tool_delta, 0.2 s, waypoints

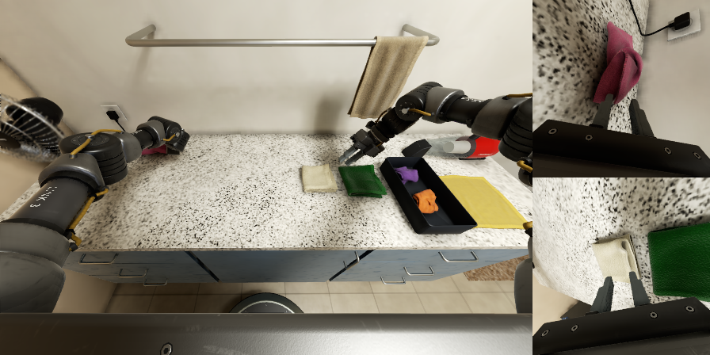R 307 485 493, -52 85 -1, 85 52 2, 28. L -464 544 666, -60 56 57, 0 -72 70, 30. Base. Head 0 50. Camera 854, 0 77 64, 100 0 0

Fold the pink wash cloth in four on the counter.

R500500500 L500501514500500500500 B500500500 E500500
